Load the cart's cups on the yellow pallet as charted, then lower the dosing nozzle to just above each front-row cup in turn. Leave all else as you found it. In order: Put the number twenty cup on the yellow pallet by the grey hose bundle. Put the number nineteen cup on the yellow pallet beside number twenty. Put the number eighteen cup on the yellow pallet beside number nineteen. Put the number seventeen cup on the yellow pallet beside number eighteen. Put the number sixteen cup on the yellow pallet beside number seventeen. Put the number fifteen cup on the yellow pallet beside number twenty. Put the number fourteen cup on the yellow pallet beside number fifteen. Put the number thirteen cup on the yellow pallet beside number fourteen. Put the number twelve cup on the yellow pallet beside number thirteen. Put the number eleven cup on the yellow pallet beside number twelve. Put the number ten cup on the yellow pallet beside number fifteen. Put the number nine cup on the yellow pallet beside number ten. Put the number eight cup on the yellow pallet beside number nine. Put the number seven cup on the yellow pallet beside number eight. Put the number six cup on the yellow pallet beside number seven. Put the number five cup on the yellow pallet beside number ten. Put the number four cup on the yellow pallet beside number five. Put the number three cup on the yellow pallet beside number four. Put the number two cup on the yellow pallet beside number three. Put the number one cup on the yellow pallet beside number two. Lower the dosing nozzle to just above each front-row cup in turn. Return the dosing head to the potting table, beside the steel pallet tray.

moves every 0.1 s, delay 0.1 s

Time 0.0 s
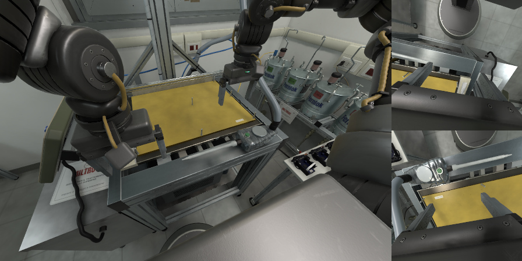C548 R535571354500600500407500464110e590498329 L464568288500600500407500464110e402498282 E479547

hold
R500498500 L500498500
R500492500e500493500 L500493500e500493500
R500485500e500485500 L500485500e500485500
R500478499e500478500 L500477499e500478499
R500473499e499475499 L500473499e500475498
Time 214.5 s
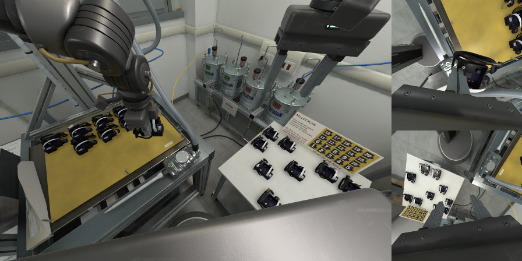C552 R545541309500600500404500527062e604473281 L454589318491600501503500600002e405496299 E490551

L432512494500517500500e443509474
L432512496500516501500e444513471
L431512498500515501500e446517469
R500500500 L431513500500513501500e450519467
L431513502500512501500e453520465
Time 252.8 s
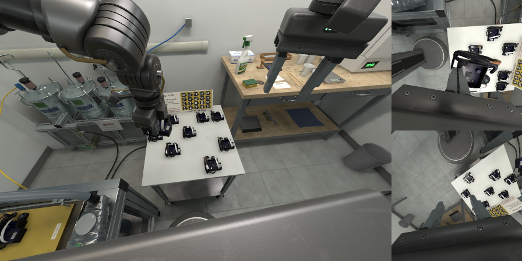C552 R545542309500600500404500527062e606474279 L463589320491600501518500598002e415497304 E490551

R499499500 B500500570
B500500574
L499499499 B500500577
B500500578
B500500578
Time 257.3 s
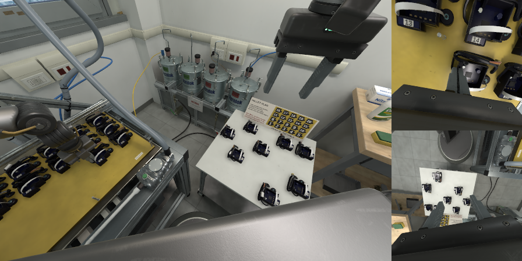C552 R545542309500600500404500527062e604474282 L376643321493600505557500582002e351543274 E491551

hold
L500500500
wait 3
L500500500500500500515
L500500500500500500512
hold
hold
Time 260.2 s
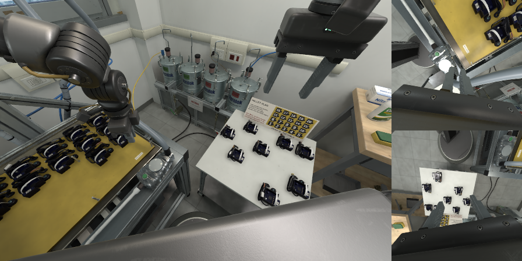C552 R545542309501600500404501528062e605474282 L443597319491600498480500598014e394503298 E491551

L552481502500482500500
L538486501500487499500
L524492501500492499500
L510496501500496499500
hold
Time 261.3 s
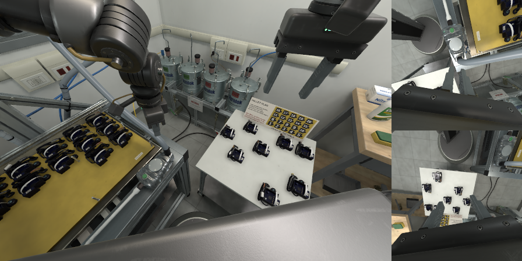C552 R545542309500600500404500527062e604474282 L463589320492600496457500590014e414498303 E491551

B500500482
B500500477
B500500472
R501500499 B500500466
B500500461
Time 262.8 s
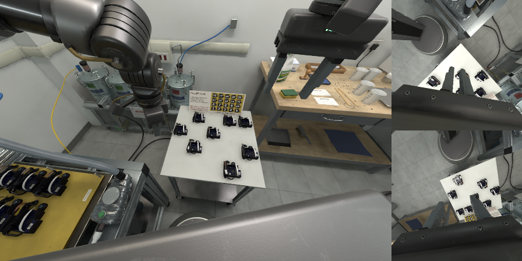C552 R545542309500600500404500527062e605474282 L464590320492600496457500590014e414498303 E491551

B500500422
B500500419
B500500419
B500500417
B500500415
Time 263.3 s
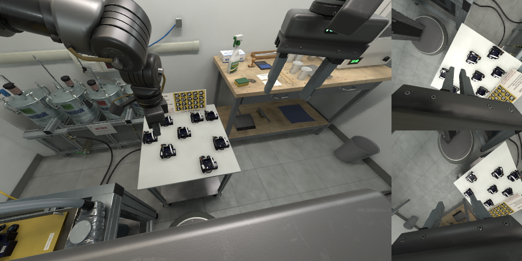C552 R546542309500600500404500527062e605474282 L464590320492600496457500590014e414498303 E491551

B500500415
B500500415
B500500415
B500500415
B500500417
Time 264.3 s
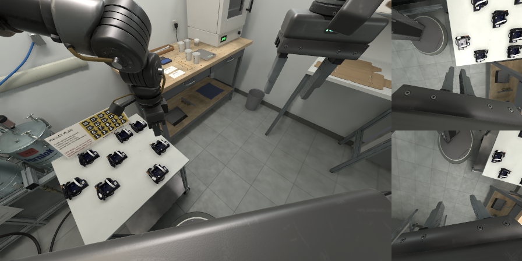C552 R546542309500600500404500527062e605474282 L464590320492600496457500590014e414498303 E491551

B500500428
B500500432
B500500434
B500500438
B500500442
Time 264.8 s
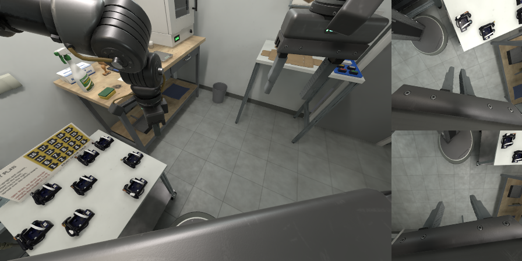C552 R546542309500600500404500527062e605474282 L464590320492600496457500590014e414498303 E491551

B500500446
R499499500 B500500450
B500500455
B500500459
R499500500 B500500464
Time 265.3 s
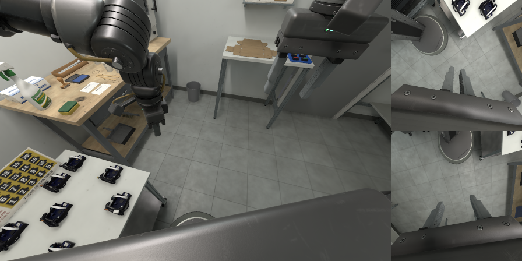C552 R545542309500600500404500527062e605474282 L464590320492600496457500590014e414498303 E490551

B500500469
B500500475
B500500480
R499500500 B500500485
L498500499 B500500490
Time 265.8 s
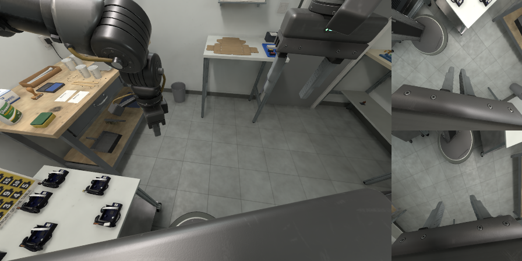C552 R545542309500600500404500527062e605474282 L464590320492600496457500590014e414498303 E490551

R499500500
hold
hold
hold
hold
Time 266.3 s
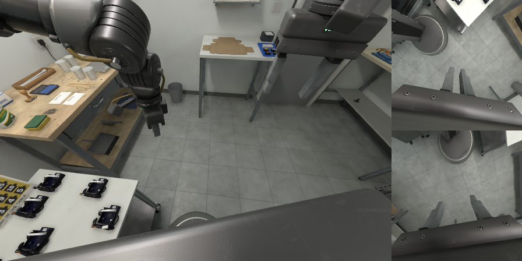C552 R545542309500600500404500527062e605474282 L463590320492600496457500590014e413498303 E491551

hold
L489504499500498500500
L475509499500496500500
L457516499500493500500
L444521498500490500500
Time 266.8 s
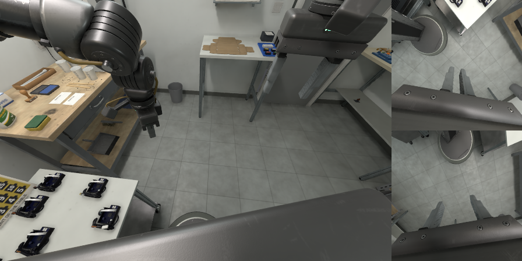C552 R545542309500600500404500527062e604474282 L457592320492600496454500589014e409499302 E490551

L435524497500488500500e446517486
L432525497500488500500e445518481
L432524497500488500500e446520478
L433525497500488501500e449522476
L432525498500488501500e453523474
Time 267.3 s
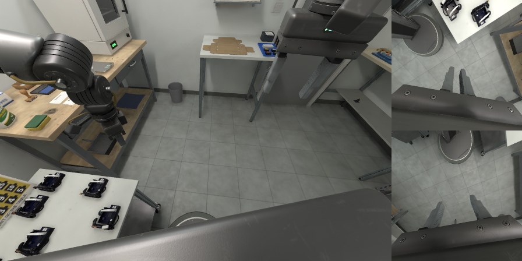C552 R545542309500600500404500527062e605474282 L425604319494600494437501577014e383509295 E491551

L431526498500488501500e455523471
L431525497500488500500e460522470
L432525497500488500500
L433525497501488501500
L433525498501488501500
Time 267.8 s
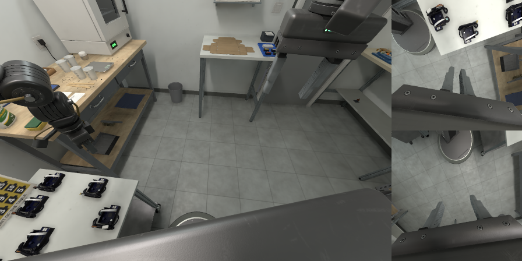C552 R545542309500600500404500527062e605474282 L390617318496600493422501562014e361520281 E491551

L432525498500488501500e479520477
L431525498500488501500
L432525499500488501500e485526484
L432525499501488501500
L432525499501488501500e491529492
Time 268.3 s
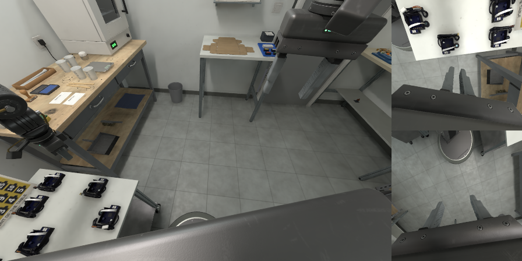C552 R545542309500600500404500527062e605474282 L356630317497600491411501545014e350532270 E491551

L433524498501487501500e496525499
L442523499501486501500e500525505
L452523500501486501500e504526510
L459527501500489501500e508529518
L461534501500493501500e514537523
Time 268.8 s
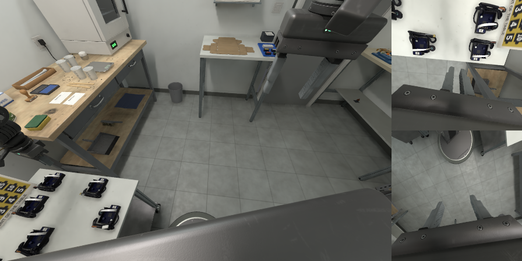C552 R545542309500600500404500527062e605474282 L326643316499600491403501523014e348546269 E491551

L464544502501494501500e520547530
L469550501501494500500e529555534
L478543502501495500500e531553529
L488530504501497501500e525544518
L497515504
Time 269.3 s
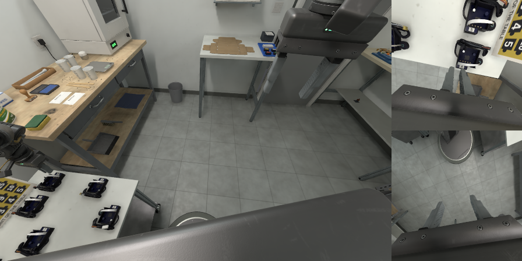C552 R545542309500600500404501527062e605474282 L311663315500600491401501513014e360569283 E491551

L501506503
hold
hold
hold
hold
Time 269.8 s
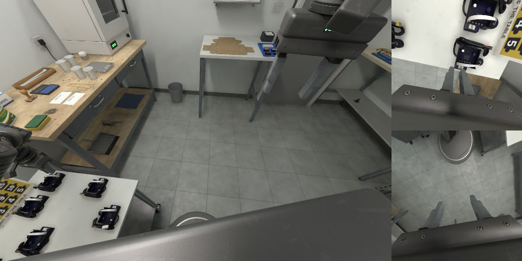C552 R545542309500600500404500527062e605474282 L310666316499600491401500512014e362575285 E491551

hold
L501500501
hold
L500500501
hold
hold
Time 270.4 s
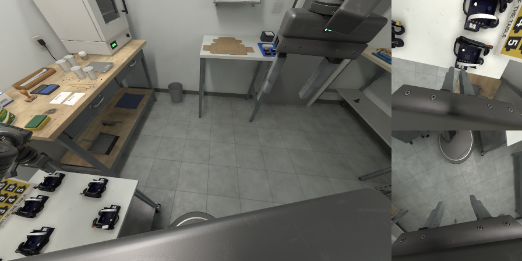C552 R545542309500600500404500527062e605474282 L311666316499600492401500512014e363575285 E491551

hold
L500503489
L499507480
L499512478
L499519483
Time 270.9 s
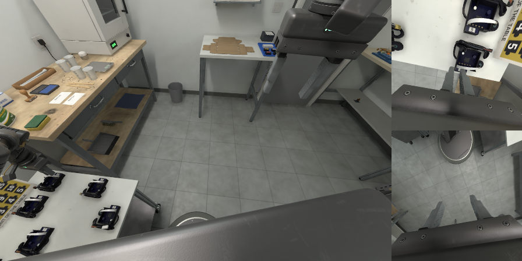C552 R545542309500600500404500527062e604474282 L310667312499600491401500512014e359573282 E490551

L500524490500499500500
L501525497
L500523501
L500520501500500500486
L500512500
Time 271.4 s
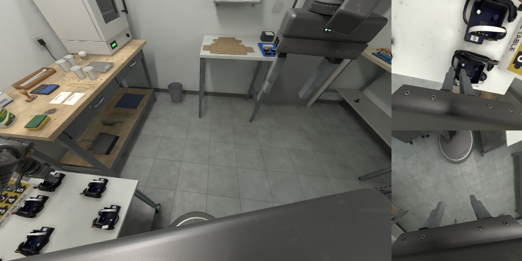C552 R545542309500600500404500527062e605474282 L310678308499600491401500511014e362583280 E491551

hold
hold
L500501500
hold
hold
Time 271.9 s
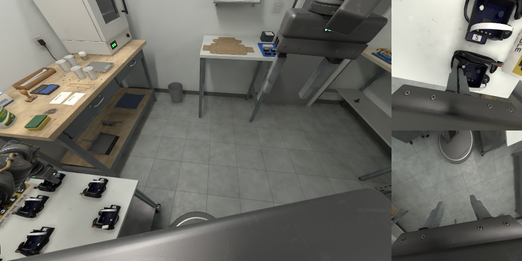C552 R545542309500600500404500527062e605474282 L310681308499600491401500511002e364587281 E491551

hold
L499490500
L499476500
L500457500
L502442499
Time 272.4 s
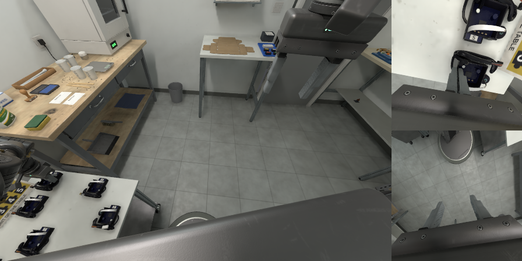C552 R545542309500600500404501527062e605474282 L310675308499600492401500511002e362582280 E491551

L502431499
L502428498499501499500
L507428498
L514432497499501499500e483449473
L529443494500505500500e485456465
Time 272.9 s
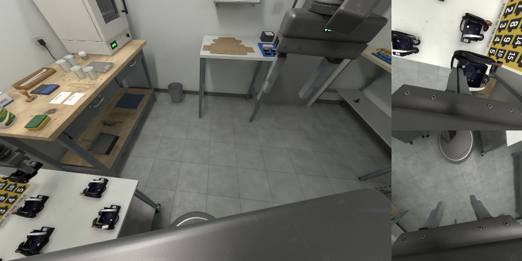C552 R545542309500600500404501527062e605474282 L312642308499600492401500512002e348556269 E491551

L543455490499510500500e487461463
L555466488500514500500e490469465
L564476486500514499500e493478470
L568480488499514499500e496485480
L569481490499514499500e500485492
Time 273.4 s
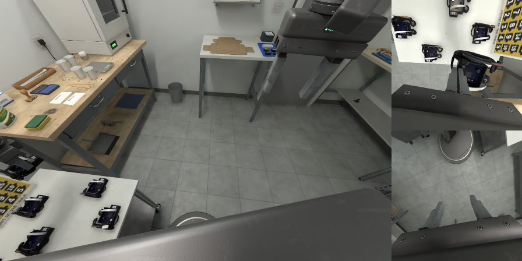C552 R545542309500600500404500528062e605474282 L336623303496600493405499530002e342538252 E491551

L569481493499513499500e504480502
L571481496499512498500e508479513
L571481500499514498500e514473524
L571481504500516499500e519468531
L570482507499516499500e524470539
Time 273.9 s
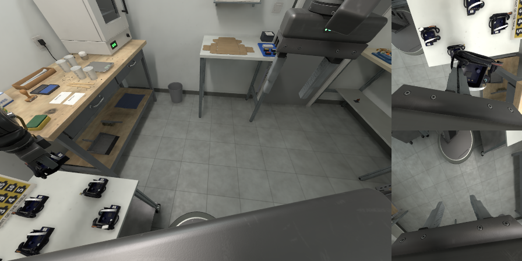C552 R545542309501600500404501527062e605474282 L370613301495600493415499552002e344528254 E491551

L570482510499515499500e529473544
L569483513499515499500e534474546
L568483514500514499500e541474546
L569482514500514499500
L569482514499514499500
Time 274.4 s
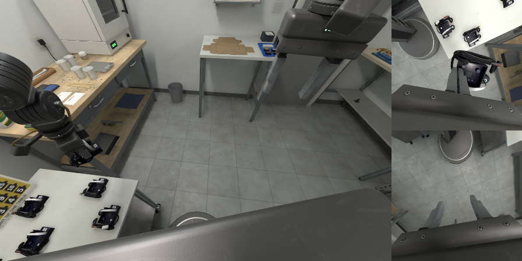C552 R545542309501600500404501527062e605474282 L404604307493600495431499572002e360514275 E491551

L570482514499514499500
L568482514500514500500e557479535
L569482514500514500500e560479531
L568482514500514500500e560482526
L565483514500513499500e558485521
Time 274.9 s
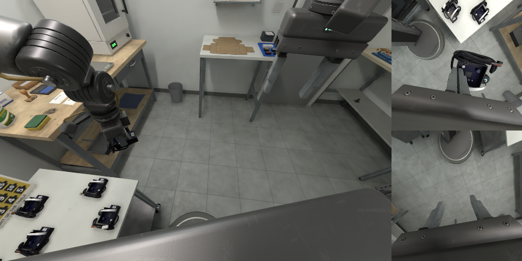C552 R545542309501600500404501528062e604474282 L438595314492600496451500587002e387503294 E491551

L559485513500512499500e553488515
L547488510500509499500
L533491507500507499500
L517495504
L506498501
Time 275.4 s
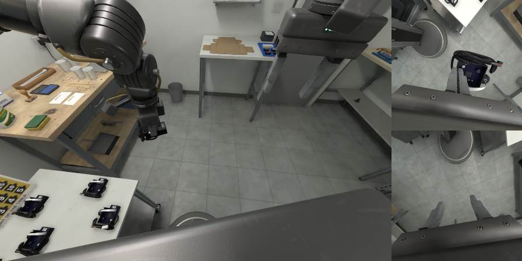C552 R545542309500600500404500527062e604474282 L462589319492600497466500594002e411497302 E491551

hold
hold
hold
hold
hold
